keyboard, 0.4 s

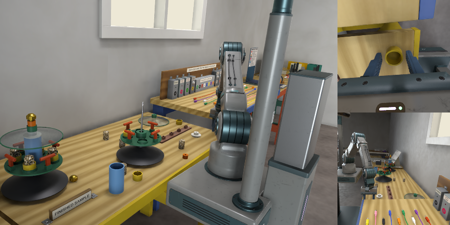R 319 547 1499, 0 100 0, 83 0 -56, 51. Base. Camera 570, 2 29 96, 100 -7 0

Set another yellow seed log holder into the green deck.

> x19
